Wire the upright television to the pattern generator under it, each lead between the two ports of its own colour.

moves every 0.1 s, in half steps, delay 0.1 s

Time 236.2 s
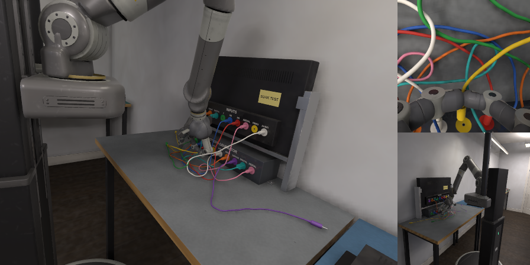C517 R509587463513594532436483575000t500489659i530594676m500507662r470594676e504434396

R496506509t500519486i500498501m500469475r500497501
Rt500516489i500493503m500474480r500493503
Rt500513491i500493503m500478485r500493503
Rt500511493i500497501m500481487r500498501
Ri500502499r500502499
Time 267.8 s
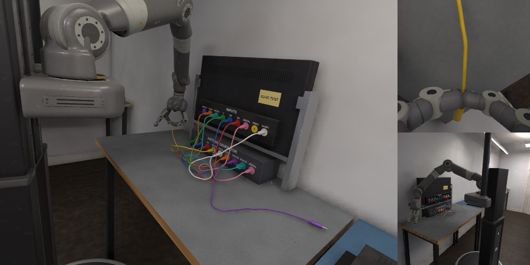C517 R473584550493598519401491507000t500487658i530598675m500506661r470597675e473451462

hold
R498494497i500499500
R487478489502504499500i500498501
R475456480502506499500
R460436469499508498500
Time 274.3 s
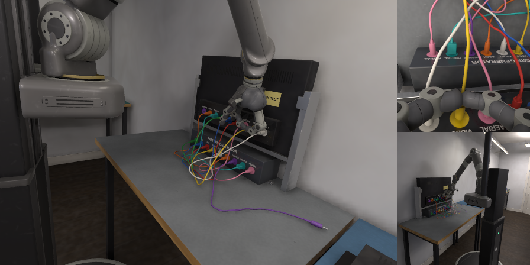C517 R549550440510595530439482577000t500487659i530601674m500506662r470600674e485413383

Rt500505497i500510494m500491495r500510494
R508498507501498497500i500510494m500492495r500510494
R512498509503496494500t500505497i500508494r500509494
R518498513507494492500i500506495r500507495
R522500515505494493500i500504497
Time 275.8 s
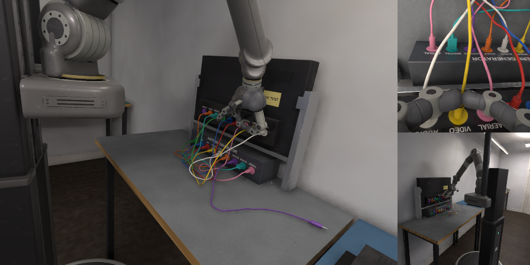C517 R550550440514593533435483574000t500486659i530617663m500507661r470617663e485413380

Rt500506496i500499501r500499501
Rt500507496i500497502m500489494r500497502
R499500498i500495503m500488493
Rt500508495i500495503r500497502
Rt500505496i500501500m500494495r500502499
Rt500499497i500508494m500503497r500507495
Rt500495498i500511491m500510498r500509492
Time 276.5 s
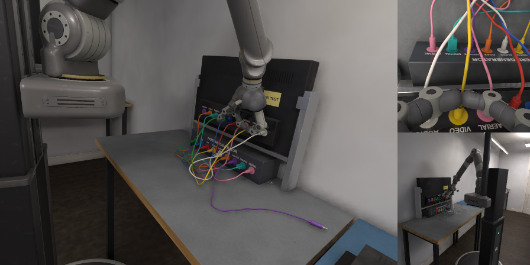C517 R550550440513593533435483574000t500486659i530614665m500507661r470616664e484413380

Rt500494499i500509492m500510499r500507494
Ri500506495r500505496
R500500500
Rt500497500
hold
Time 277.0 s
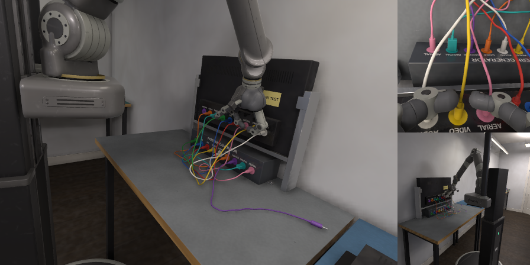C517 R549550440513593533435483574012t500481657i530625656m500517660r470623659e484413380

Rt500498501
R499496498
R491480487e478484498
R480462472t500496501m500502500
R468452454500504500500t500498500
R464452435500510500500t500499500
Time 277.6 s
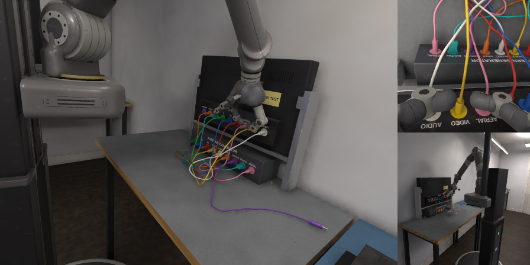C517 R546544436514593533435483574016t500478658i530625657m500518660r470623659e480409379

R479470416498522501500
R500492404499530503500
R524506402499534503500
R541510404499536503500
R554512411497538502500
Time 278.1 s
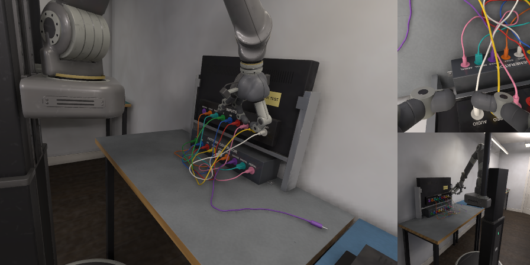C517 R546540411521594528456483588018t500478658i530625657m500519660r470623659e467403373

R560516414497538502500
R566518418498536501500
R566520418498536501500
R564526426498536501500
R561538441497536502500
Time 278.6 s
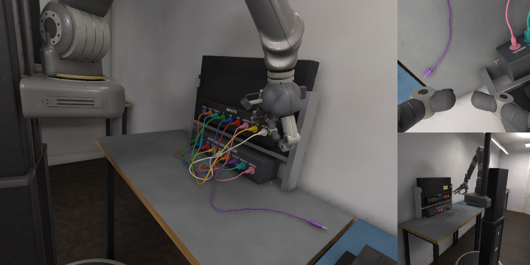C517 R565546386527595518493483598018t500478658i530625657m500519660r470623659e477409369

R561556457497536502500
R559570474497536499500
R556584485497538499500
R553590493498536501500
R552592499498534501500
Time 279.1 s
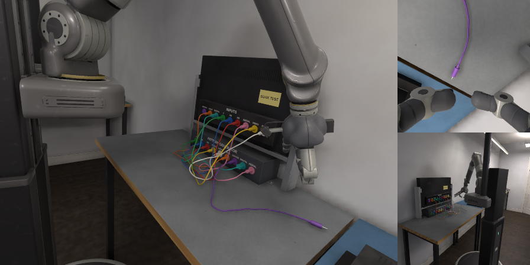C517 R581566378529596507528485595018t500478658i530625657m500519660r470623659e497425376

R549588498497534499500e563574556
R538570499497528499500e549562551
R529548502499518498500e533546534
R514524501499510498500e515524519
R503508501e504508507
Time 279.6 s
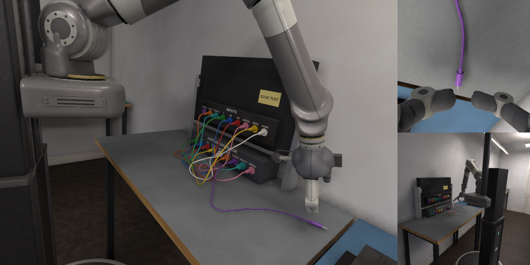C517 R590582377529596499548486586018t500478658i530625657m500519660r470623659e508439385

hold
hold
hold
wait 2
R501500502
hold
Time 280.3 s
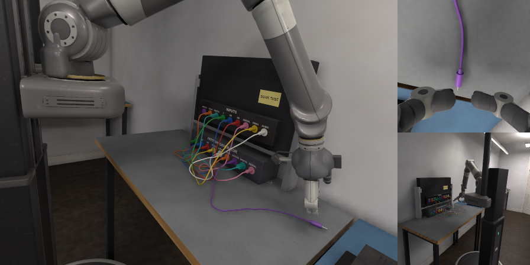C517 R590583377529596499549486586018t500478658i530625657m500519660r470623659e508440386

hold
hold
R491526505501500502500
R483552511
R487558509501502502500
R492550507
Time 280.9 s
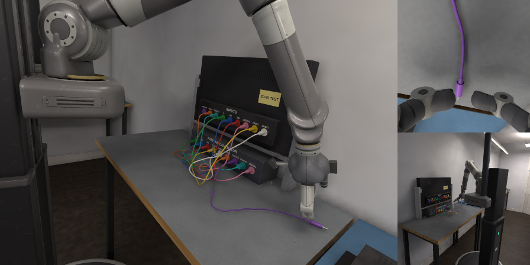C517 R588590379528596499549486586018t500478658i530625657m500519660r470623659e511445386

R497536502
R500522500
R500510500
hold
hold
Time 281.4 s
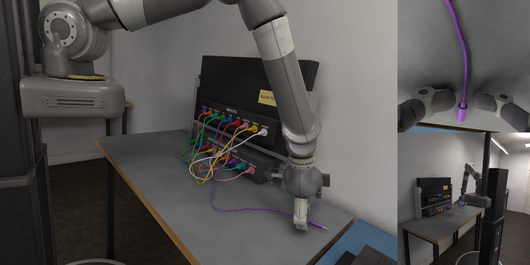C517 R587597379528596499550486586017t500478657i530625657m500519660r470623659e513449386

Rt500505501m500495500
hold
R500502504m500495500
Rt500504500m500495500
Rm500495500
Rt500503500m500495500
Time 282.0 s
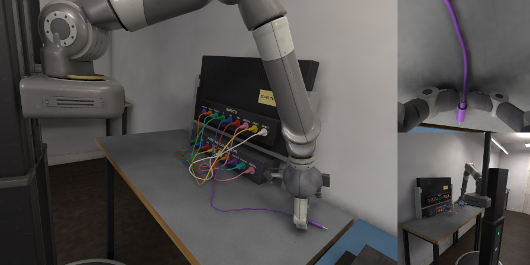C517 R587597379528596499550487586006t500484658i530625657m500513660r470623659e513449386

Rt500503500m500495500
Rt500504500m500496500
R500502500t500504500m500495500
Rt500504500m500495500
Rt500501500m500498499
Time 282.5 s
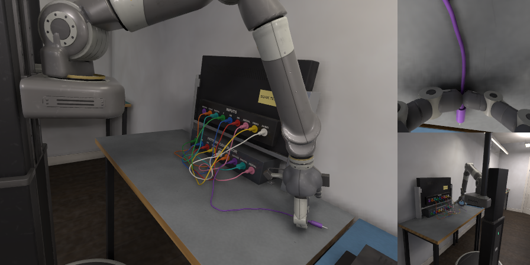C517 R587597379528596499550486586000t500487658i530625657m500508661r470623659e513449386

Rt500508495i500496503m500486491r500499500
Rt500516489i500493506m500474481r500496503
Rt500522484i500493506m500466471r500493506
R500496500i500492506m500467472r500494505
R500484500i500492506r500495504
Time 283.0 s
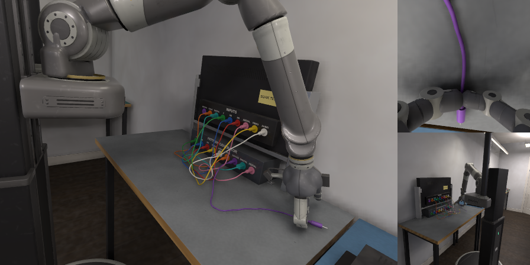C517 R587597379528596499550486586000t500488658i530618662m500506661r470615665e513448386

R500468500t500520486i500492506m500468474r500495504
R500452500t500517489i500492505m500472479r500493504
R502448499t500514491i500492505m500476483r500493505
R500454500t500511493i500492505m500481487
R500468500t500511493i500492505m500482488r500501499
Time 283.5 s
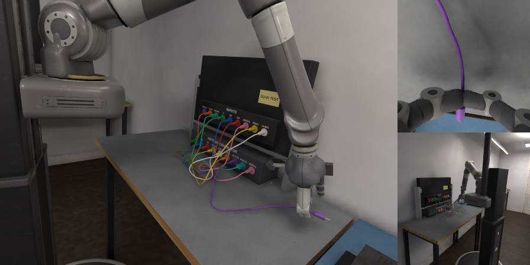C517 R587588379528596499550486586000t500488658i530607670m500506661r470604673e510442386

Ri500491504r500503498
R499498498i500494503r500502499
Ri500496502r500499500
Ri500497501r500499500
Rr500500499
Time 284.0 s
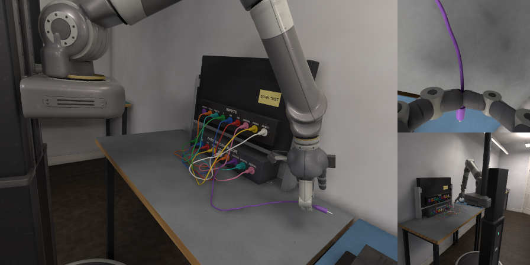C517 R587584379528596499550486586000t500488658i530597675m500507661r470606672e508439387

R498496501r500497501
R482482501500492500500r500495503
R463462502499484498500r500493504
R442442502497478499500t500512492m500480486
R428430506497472499500t500515490m500477483r500498501
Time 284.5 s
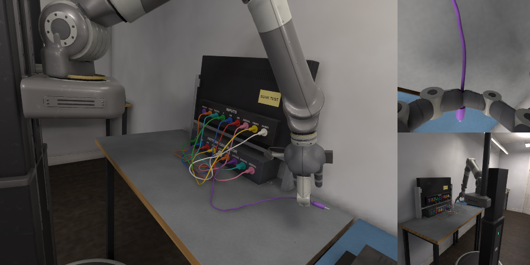C517 R582578379529596501542487590000t500488658i530594676m500507661r470599675e501430383

R422426509497470499500t500517489m500474480r500499500
R419426506498468501500t500518487m500471477e424426478
R420426508497468502500t500520486m500468474r500499500e419430481
R420428512497468502500t500522483m500466470r500498501e415436483
R417434523498468501500
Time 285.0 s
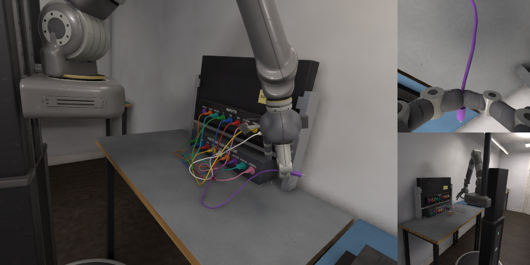C517 R562559381529596506517489598000t500488658i530594676m500506661r470597676e484413378

R414442534498470501500t500522484r500498501
R413454546498470501500
R416464558498470501500
R418474566498472501500
R419480572498474501500
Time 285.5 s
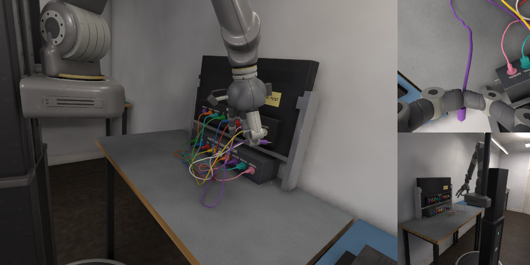C517 R537544394527596512485492599000t500489658i530594676m500506661r470595676e457398380

R420482574500474500500
R425484576500474500500
R443486582499476498500
R462488588500478500500
R474492576500482500500
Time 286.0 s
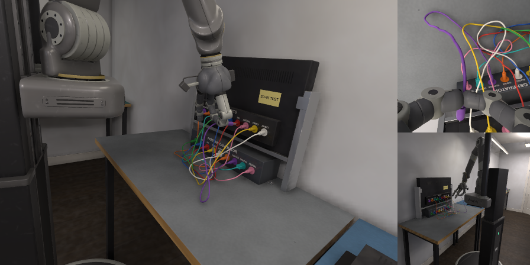C517 R518539413526595516464495593000t500489658i530594676m500506661r470595677e444394386

R479494562500488500500
R480496555501490502500t500521485m500467473r500499500
R479496553501490502500t500518488i500496502m500471478r500496501
R477498554500492500500t500515490i500492503m500475482r500494502
R474498553500492500500t500512492i500494502m500480486r500494502
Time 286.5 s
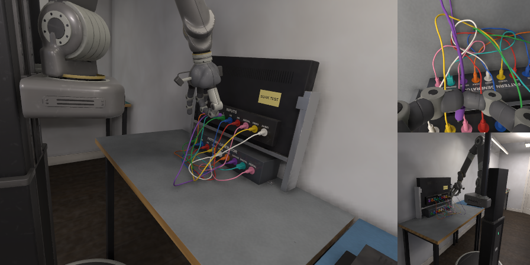C517 R511538432523596518452495587000t500488659i530592677m500507662r470592677e441394391

R470498553500492500500t500511493i500499500m500481487r500499500
R470498553502494499500i500504499r500503499
R468500550502494499500i500505498
R466502546500494500500i500504499r500504499
R466500546500494500500
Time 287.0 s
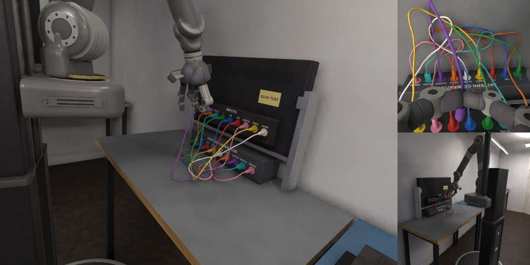C517 R504537445523595519447496585000t500488659i530591677m500507662r470591677e440393393

R462500551500494500500i500502499
R448502559500492500500
R436504570500490500500
R446506585500490500500
R466510596502492499500r500501499
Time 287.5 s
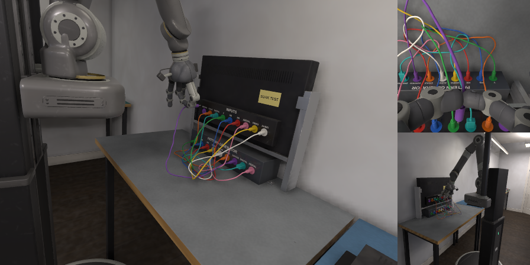C517 R489538463522595520440497580000t500488659i530594676m500507662r470594677e441394399

R490516602
R509522603501498502500
R523532590t500513491m500479485
R530538570t500515490m500476482
R530540545t500517488m500473479
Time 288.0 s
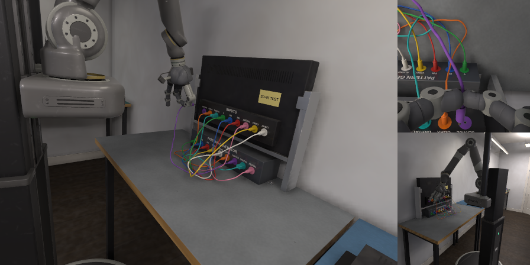C517 R489543487521596521438497578000t500488659i530594676m500507662r470595676e454400414

R526536527t500519486m500470476
R517520511t500521485m500468473
Rt500523483m500465470
R501498497t500521484m500467472r500499501
Rt500518487i500496502m500470477r500496502
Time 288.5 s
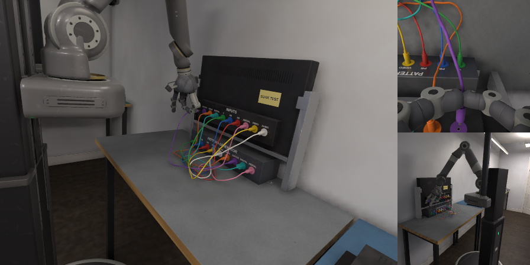C517 R494550495521595521438496578000t500489659i530594676m500507662r470595676e460406422

Rt500515490i500492503m500475482r500492503
Rt500512492i500494503m500480486r500494502
Ri500499500r500499500
R499498498t500512492i500503499m500480486r500503499
Ri500505498r500505498
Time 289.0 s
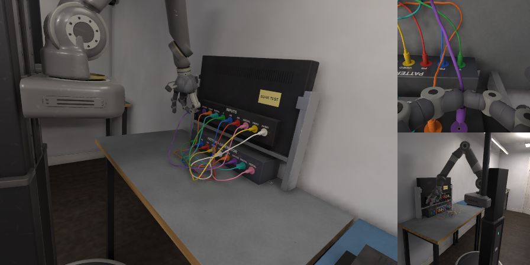C517 R494550495521595521438496578000t500488659i530588679m500507662r470588678e460406422

hold
Ri500503499r500503499
hold
R505500502497500502500
R512498505492500507500
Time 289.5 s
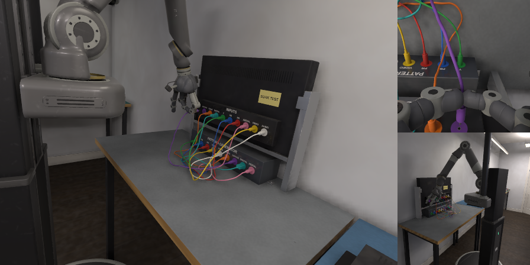C517 R494550495521596520438497578000t500488659i530594677m500507662r470594676e461406422

R515498510493500508500
R517498514497500506500
R517500514
R514504513
R512504509
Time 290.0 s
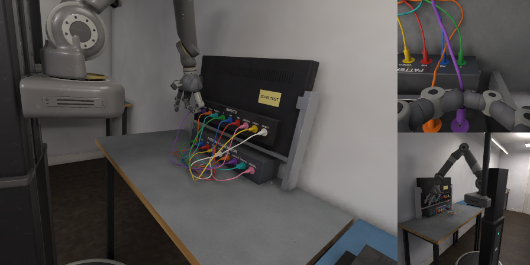C517 R499550498516597517438497578000t500488659i530594677m500507662r470594676e468410422

R510502506
R508500507
R508500507
R508498507
Rt500514490m500477483
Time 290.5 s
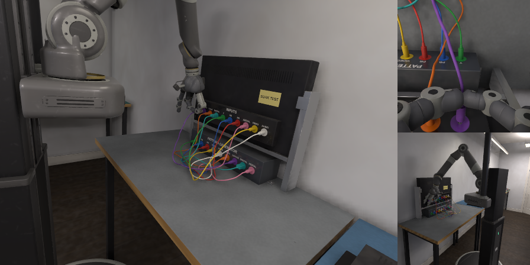C517 R500551499516597517438497578000t500488659i530594677m500507662r470594676e469411423

Rt500516489m500474481
Rt500518487m500471477
Rt500520485m500468474
R507500505t500523482m500465469
R513500511
R519500514
R523498517t500522483
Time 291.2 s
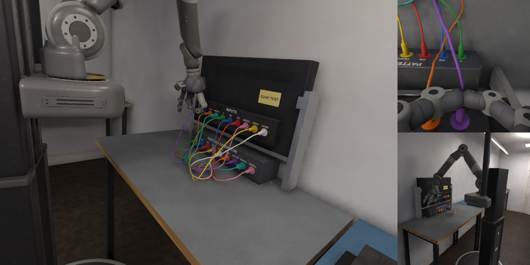C517 R502551500516597517438497578000t500489659i530594677m500507662r470594676e471412424

R523496517
R518498513
hold
hold
R508498507
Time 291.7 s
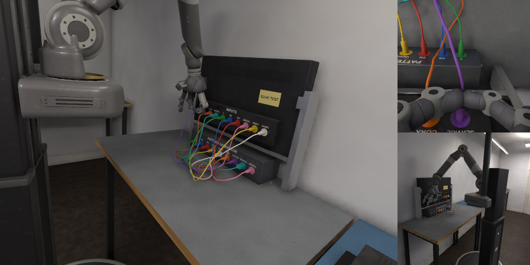C517 R503551501516597517438497578000t500489659i530594677m500507662r470594676e471412424

R501498502
R496500497
R494500494
R494500497
Rt500520485i500499500m500468474r500498501
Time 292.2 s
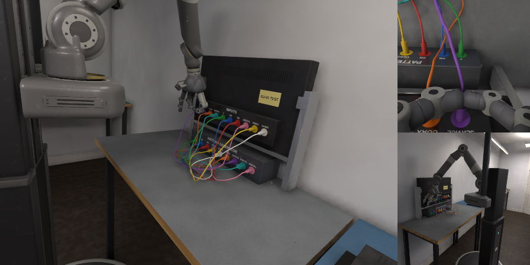C517 R502550500517597518438497578000t500489659i530594677m500507662r470594676e470411424

Rt500519486m500470476r500499501
Rt500521485m500467473
Rt500521484i500501500m500466471r500501499
Rt500515488i500509496m500475479r500509496
Rt500502495i500520489m500494492r500517491
Rt500493499m500508497r500522487
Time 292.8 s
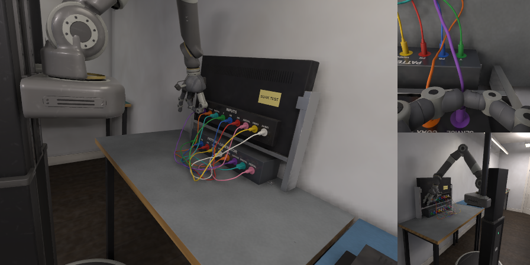C517 R502550500517597517438497578000t500489659i530595676m500507662r470595676e470411424

Rt500492499i500520487m500511498r500522484
Rt500492500i500516488m500511500r500514489
R501500497t500496500m500506501r500509492
R502500499i500504496m500501501
Ri500502498
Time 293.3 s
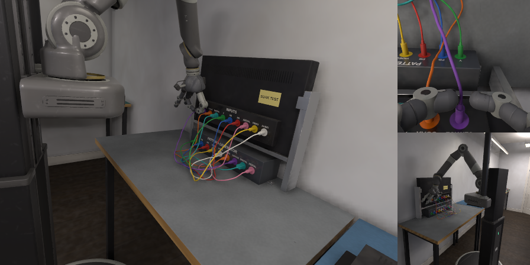C517 R501550500516597517438497578014t500480657i530623659m500518659r470623658e470411424

Ri500503497
R499496498
R491478491
R479460479t500496501m500505500
R470444462t500488501m500513500
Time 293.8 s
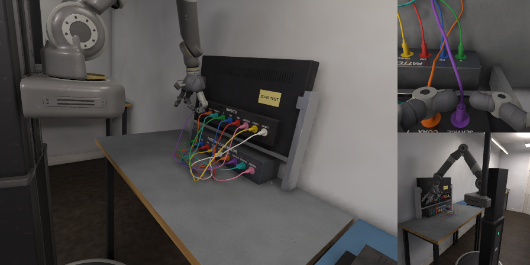C517 R501549499516597517438497578013t500480657i530622659m500517660r470624657e468410422

R466440443501500497500t500483502m500517500
R486442425502500495500
R509448413503500494500
R524452407503502494500
R526454406503502494500t500498500
